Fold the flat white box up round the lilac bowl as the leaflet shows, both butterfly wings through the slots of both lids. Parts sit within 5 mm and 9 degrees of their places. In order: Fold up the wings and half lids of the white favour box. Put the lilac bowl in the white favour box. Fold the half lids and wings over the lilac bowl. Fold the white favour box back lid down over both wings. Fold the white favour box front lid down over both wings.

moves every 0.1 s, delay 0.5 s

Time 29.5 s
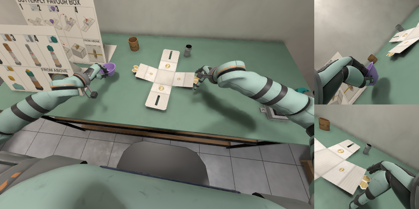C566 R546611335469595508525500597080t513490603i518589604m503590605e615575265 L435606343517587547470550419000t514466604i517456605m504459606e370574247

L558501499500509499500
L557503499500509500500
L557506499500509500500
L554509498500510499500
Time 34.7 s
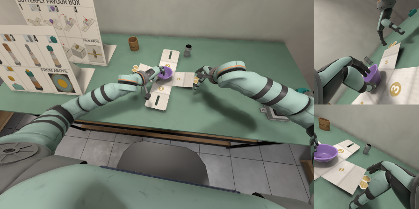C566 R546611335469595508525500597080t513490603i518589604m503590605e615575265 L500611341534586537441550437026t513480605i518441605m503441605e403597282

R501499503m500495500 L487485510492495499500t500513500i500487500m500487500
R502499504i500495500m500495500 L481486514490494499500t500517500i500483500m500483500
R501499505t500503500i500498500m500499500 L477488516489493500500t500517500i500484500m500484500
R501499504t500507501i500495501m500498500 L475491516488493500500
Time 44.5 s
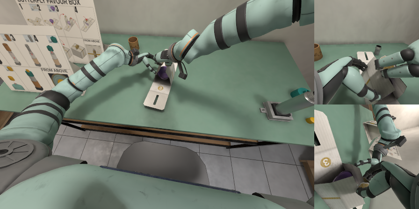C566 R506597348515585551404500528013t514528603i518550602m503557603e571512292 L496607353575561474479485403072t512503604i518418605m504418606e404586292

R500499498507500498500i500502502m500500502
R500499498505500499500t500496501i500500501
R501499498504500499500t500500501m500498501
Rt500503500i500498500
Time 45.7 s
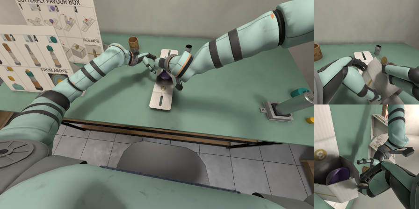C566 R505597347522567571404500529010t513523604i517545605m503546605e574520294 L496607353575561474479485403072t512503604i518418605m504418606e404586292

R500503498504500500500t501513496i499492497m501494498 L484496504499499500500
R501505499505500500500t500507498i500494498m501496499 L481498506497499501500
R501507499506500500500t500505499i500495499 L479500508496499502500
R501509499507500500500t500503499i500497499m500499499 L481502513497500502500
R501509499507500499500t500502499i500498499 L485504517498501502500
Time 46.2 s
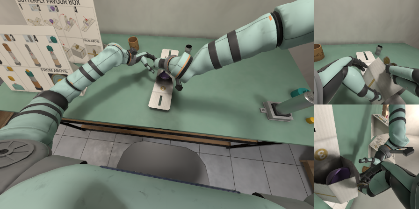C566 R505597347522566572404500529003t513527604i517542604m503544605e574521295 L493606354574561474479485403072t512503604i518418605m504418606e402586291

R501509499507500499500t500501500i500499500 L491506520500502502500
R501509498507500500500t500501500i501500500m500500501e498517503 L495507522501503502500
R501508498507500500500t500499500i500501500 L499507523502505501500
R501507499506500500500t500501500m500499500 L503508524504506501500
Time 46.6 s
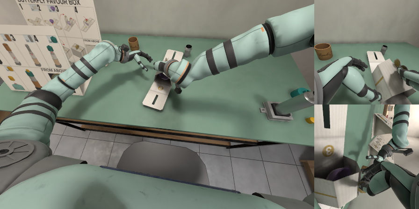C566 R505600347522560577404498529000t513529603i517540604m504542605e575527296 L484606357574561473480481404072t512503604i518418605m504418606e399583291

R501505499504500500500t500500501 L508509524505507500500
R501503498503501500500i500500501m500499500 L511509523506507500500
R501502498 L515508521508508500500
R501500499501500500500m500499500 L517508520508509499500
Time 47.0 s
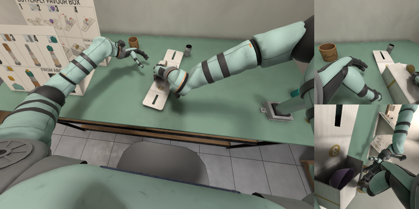C566 R505604347522552583404496528001t513528604i518540605m504542604e575534297 L479609366572563469477479405072t512503604i518418605m504418606e403582294

Ri500499500 L520508517509509499500
L522506512509508499500
L515503504506505500500
hold
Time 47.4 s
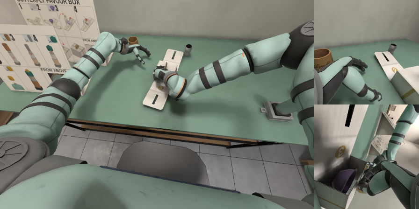C566 R505606347523546586404494529002t513527604i517542605m504542605e575539297 L482614378568565465465487407072t512503604i518418605m504418606e421582303

hold
hold
hold
hold
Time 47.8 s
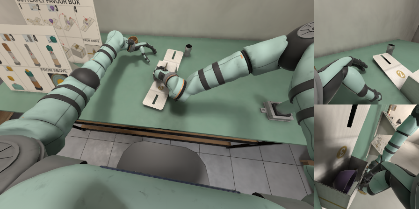C566 R505606347523545586404494528001t513527605i518541605m504541605e575540297 L490618385565567464454498411072t512503604i518418605m504418606e437576309

hold
L500497496
hold
hold
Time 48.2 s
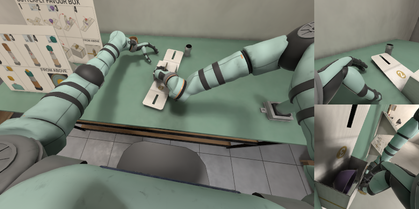C566 R505606347523545586404494528002t513527605i518541605m504541605e575540297 L491618385564568465452500412072t512503604i518418605m504418606e439575310

hold
Lt504498501i500498499
Lt526483501i500491498m500492500
Lt546460490i502475489m500480498
Lt546439474i504467480m500463488
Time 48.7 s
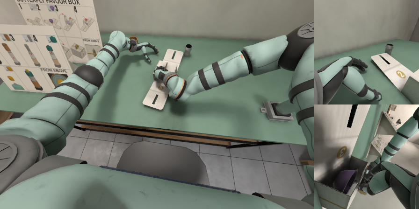C566 R505606347523545586404494528002t513527605i518541605m504541605e575540297 L491618385564568465453499412072t512503604i518418605m504418606e438576310

Lt519429461m500465485
Lt495443465m500477486
Li501493493m500490492
Lt489488493i501498498m500498498
Lt493500504i501504505m500521512
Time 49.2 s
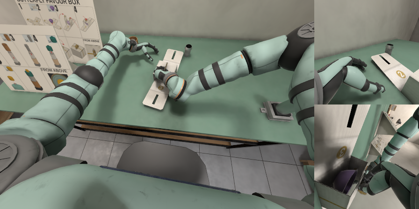C566 R505606347523545586404494528002t513527605i518541605m504541605e575540297 L491618385564568465453499412067t535490605i519409603m504411606e438576310

Lt492508511i502514512m501567510
Lt485514514i502519514m501588478
Lt480515511i501520513m501568455
Lt483511506i500513507
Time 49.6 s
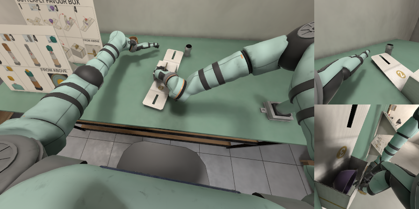C566 R505606347523545586404494528002t513527605i518541605m504541605e575540297 L491618385564568465453499412025t554417564i522382584m503376590e438576310

Lt490507503i500509504m500505478
Lt497502500i500504502
Lt499502500m500500495
Rt501504498i500497499m500498499 L505500498500498500500m500499495
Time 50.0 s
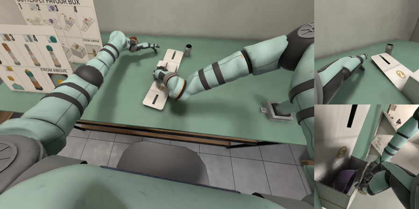C566 R505606347523545586404494528002t513527605i518541605m504541605e575540297 L491618385564568465453499412000t541425576i524396596m504453592e438576310

Rt501507498i500496498m500497499 L512504498500495500500t500501500
Rt501507498 L518507499501492500500t500501500
Rt501508498i499495498m500497499 L522509500501490500500
R501498498t501510497i499494498m500496498 L522509498500492499500
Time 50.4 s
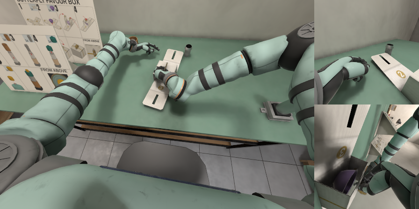C566 R505606347523545586404494528002t513527605i518541605m504541605e575540297 L491618385564568465453499412000t528433580i524407602m504467558e438576310

Rt501511497i499493497 L518506495500496499500
R501499499 L514503493
R501499499t501511497m501496498 L512500493
L509496495
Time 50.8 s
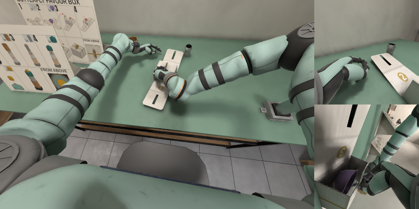C566 R505606347523545586404494528000t513528604i518540605m503540605e575540297 L495621386567568470459500409000t528434579i524407602m504466553e438579308

R502499498 L506492497
L503486497
L500479495
L497474493501502501500
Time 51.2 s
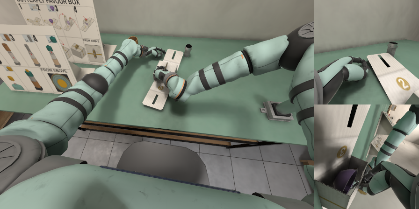C566 R505606347523545586404494528000t513528604i518539604m503540605e575540297 L504625385569568475466500406000t528435579i524407602m504466553e441583306

R500498499 L495473492501505502500
L494473491500507502500
L493474489501508501500
L492475487501510501500
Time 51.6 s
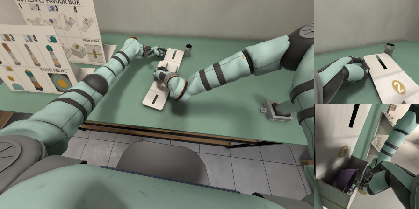C566 R506607347523545586404494528000t513529604i518540605m504540605e575540297 L506622384569568475466500406000t528435579i524407602m504466553e440583306

L491476486501510502500i500499499e490487504
L492477484502511503500
L491479482502514503500i500500499
L491481481502515503500
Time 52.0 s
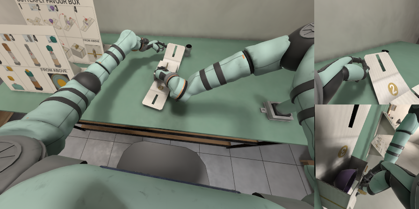C566 R506606347523545586404494528000t513529604i518540605m504540605e575539297 L504610381565570470459500409000t528435579i524407602m504466553e431580307

R501499499 L491483480502515503500i501501500
L492486480502516503500i501501501
L493488481503517503500
L494491482503518503500
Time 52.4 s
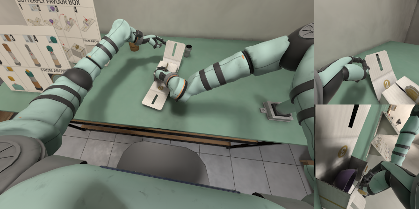C566 R506607347523545586404494528000t513529604i518540605m504540605e575540297 L500601375557573462445500417000t528435579i524407601m504466553e426576308

L493494483503517503500
L492497482503514502500
L492500480502509501500
L494501483501505501500
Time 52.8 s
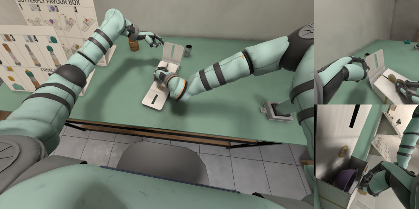C566 R506607347523545586404494528000t513529604i518540605m504540605e576540297 L495595366543577453427500432000t528435579i524407602m504466553e423572309

hold
Li499500500
hold
hold
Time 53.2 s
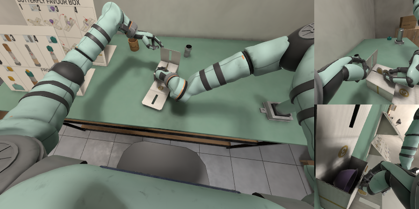C566 R506607347523545586404494528000t513529604i518540605m504540605e575540297 L492593360530581449414500449000t528435579i525408602m504466553e422571309

hold
hold
L501499499i501501500
hold
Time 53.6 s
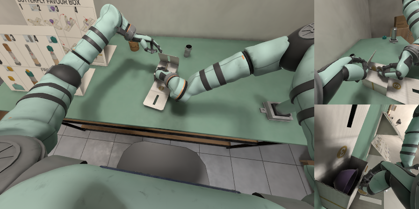C566 R506607347523545586404494528000t513529604i518540605m504540605e576540297 L490594356528581449412500453000t528435579i524407602m504466553e420572307

Rm500495497
hold
L500498499
hold
L500499498
R501499499499500498500 L499502493
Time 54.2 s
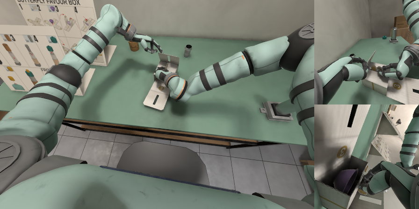C566 R506607347523545586404494528000t513529604i518540605m504540605e576540297 L491594356528581448412500453000t528435579i524408602m504466553e420572307

R502499498499500497500 L497504488499499500500i500501501
L496506487
R501498499500500499500 L496508488500500500500
L497508490
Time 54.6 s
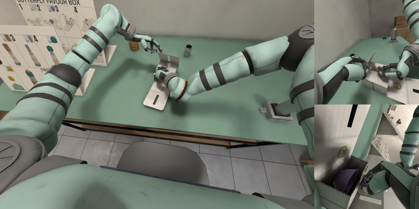C566 R506607347523545586404494528000t513528604i518540605m503540605e576540297 L490594356528581448412500453000t528435579i524408602m504466553e420572307

L498508491i500501500
L499508492
L499508493
hold
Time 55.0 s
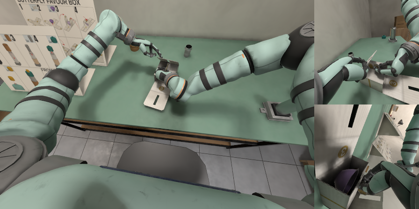C566 R507607347524546586404497528000t513528604i518540605m503540605e575539297 L489597352528581448412500452000t528435579i525407602m504466553e416575305

L500500498
Li499501500
hold
Rt500508497i499496498m500496498
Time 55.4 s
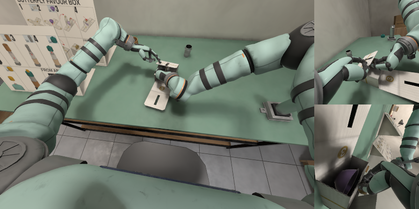C566 R507607347524546586404497528000t513528604i518540604m503540605e575538297 L488602348528581448412500452000t528435579i525408602m504466553e413579302

R501498499t500503499i500499499m500499499 L500499497500499500500
R502498498t500499500i500501500m500501500 L500499496500498500500i500501501
R503497497t500499500i500501500m500502500
R503497495t500498500i500502500m500502500 L501499498
R502497494t500497500i500502500m500503500
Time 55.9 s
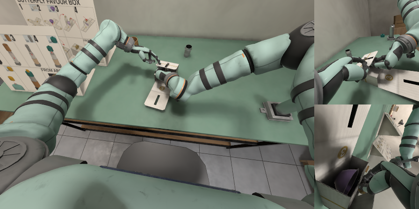C566 R506607347524545586404497528000t513528604i518540605m503540605e575538297 L488602348528581448412500452000t528435579i524408602m504466553e413579302

R501498493t500495500i500507500m500507500 L500500498
R500498492t500497500i500509500m500510500 L500501498
R498498490t500500501e497498501 L500502498i499500500
R497498489t500503500i500505501 L500502498
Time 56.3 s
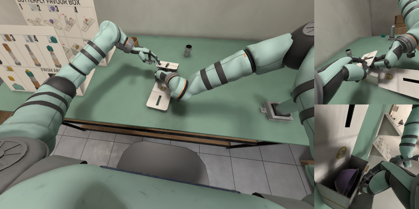C566 R507606346524545586404497528002t513527604i518541605m503541605e576538297 L488602347529581449413500451000t528435579i524408602m504466553e412579301

R497497489 L500502497
R497497488 L500503497
R497496487 L500503498
R496495487t500501500m501500501
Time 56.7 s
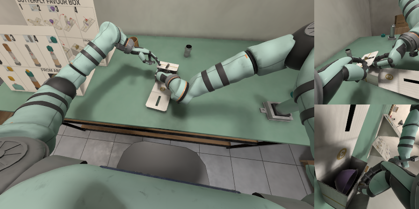C566 R507606343524546586404497528014t513523604i518549605m503550605e576538297 L488603347529581449413500451000t528435579i524408602m504466553e412580301

R496494488
R497493489
R498493491
hold
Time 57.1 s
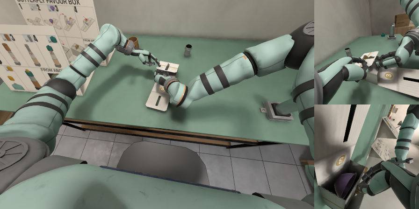C566 R505605338524546586404497528013t513526604i518552605m503552605e575538297 L487605346529581449413500451000t528435579i524408602m504466553e411581300

R500498498
hold
hold
R499496498499502503500t500498500i500503500m500502500 L500500497
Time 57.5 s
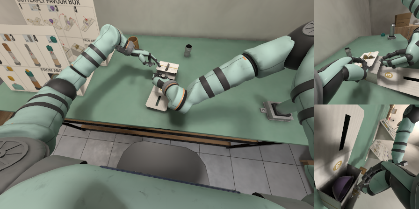C566 R504603333524545586404497528013t513527604i518552605m504552606e575539297 L487605346529581449413500451000t528435579i524408602m504466553e412581300

R496494498497504506500e498500500 L500501496501500501500
R493493497496506510500i500502500e498502501 L500503496
R492492495495508513500e500510500 L500505496i500500499
R492493493494509514500e502514500 L500505497
R493494491494509514500e501515500 L500503499
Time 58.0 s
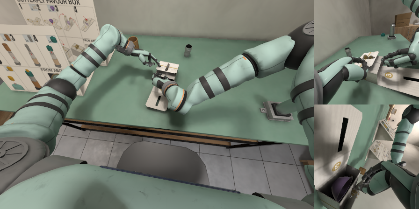C566 R503602333524547585405496530013t513526604i518552605m504552606e575539297 L487605346529581449413500451000t528435579i524408602m504466553e411581300

R494496490495509514500e501517500 L501503499i500502500
R494496489495509514500e501516500 L501502499
R495497488495509514500 Li500501501
R496498487495509514500 Li499502501
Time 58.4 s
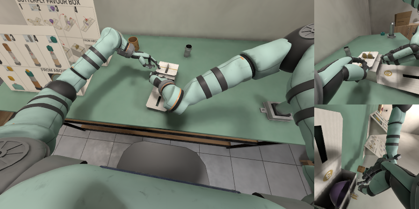C566 R500600331524558578411482541017t513525604i518554605m504554606e575542298 L487608345529581449413500451000t528435579i524408601m504466553e411583299

R497499486494509514500
R497500485494509514500
R498501485495509514500 Li499502501
R498502484495509514500e499524495
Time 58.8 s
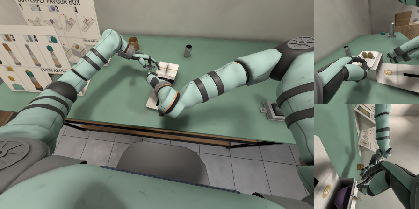C566 R497599326521569569423468555017t513525604i518554605m504554606e575550297 L487609345529581449413500451000t528435579i525408601m504466553e411583299

R499503483494509513500e498525493
R499504482494510513500e499528491 Li499502501
R501506482495510514500
R502508481495509514500
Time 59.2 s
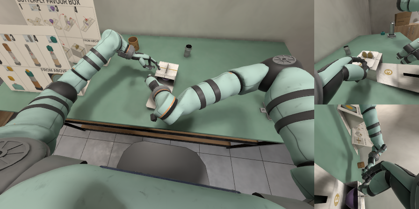C566 R495600320514579560439459568017t513525604i518554605m504554606e575561296 L487609345529581449413500451000t528435579i525408601m504466553e411583299

R504511480495510514500 Li499501501
R505514479495510513500
R506515482496508510500e504525484
R506513486497505507500e505515489
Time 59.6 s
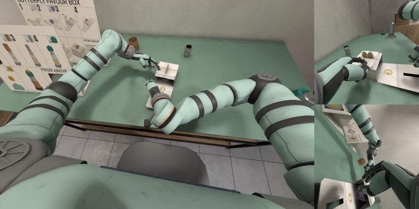C566 R495603313505586551460455580017t513525604i518554605m504554606e574574292 L487609345529581449413500451000t528435579i524408602m504466553e411583299

R504508492498503504500e504507494
R502502497
hold
hold
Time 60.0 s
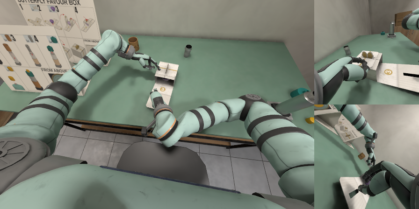C566 R496609305495590544478456587017t513525604i518554605m504554606e575586285 L487609345529581449413500451000t528435579i524408602m504466553e411583299

hold
Rt500496501i500505501m500498498
Rt500486502i499517502m500488488 Li499500500
Rt500474501i497528500m501484473
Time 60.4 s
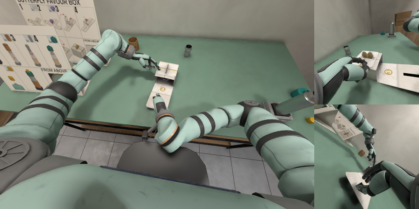C566 R497612302492590542484457589017t513525604i518554605m504554606e576591282 L487609345529581449413500451000t528435579i524408602m504466553e411583299

Rt500470498i496529497m501486464
Rt500476497i496520496m501493472
Rm500500484
Rm500500493
Rm500500496
hold
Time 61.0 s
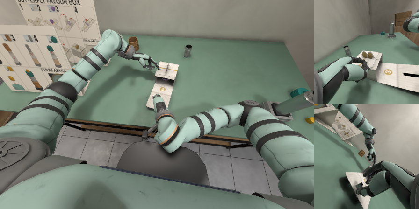C566 R497612302492590542484457589036t512508607i516574607m504540587e576591282 L487609345529581449413500451000t528435579i524408602m504466553e411583299

hold
hold
hold
hold
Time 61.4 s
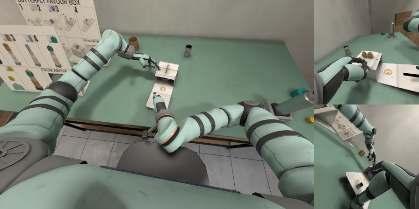C566 R497612302492590542484457589060t512490603i513589604m505537564e576591282 L487609345529581449413500451000t528435579i524408602m504466553e411583299

hold
hold
hold
Li499500499
hold
hold
Li499501500
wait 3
Li499501501
hold
hold
Li499501501
hold
Li499500501
hold
Li499500500
R501499499t500508501i500493501 L501499498500501500500i499502500
R501502498501501500500t501511498i500486494 L504497496500504501500
R501505497t500514493i500483488 L506495496500506501500i500501500
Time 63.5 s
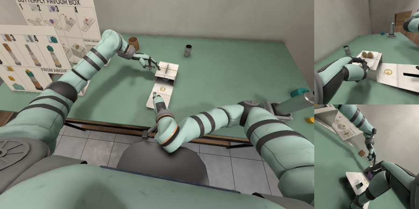C566 R497612302492590542484457589061t512489603i513589604m505536563e576591282 L487609345529581449413500451000t528435579i524408602m504466553e411583299

R501506498500501500500t500513487i500487487 L507495503500505500500
R501506498t500511488i500497494 L508495510i501499500
R501507498t500504493i500497497 L510496514
R501507499t500503497 L510498516
R501506499t500501500i500498499m500500499 L510500514
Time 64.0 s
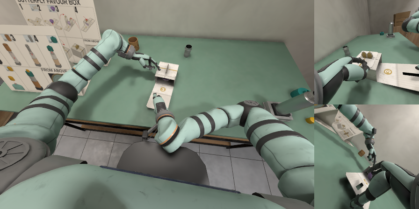C566 R497612302493590543484456589051t513495604i513581604m505536563e576591281 L488609345527581449412500453000t528435579i523409602m504466553e412583299

R500505498t500505499i501495499m500500498 L509501510
R500505498t500501500i500498500m500500499 L506501505
R500504500i499500500 L504502501501500500500
R502502503t500499500i500502500m500500501e503492506
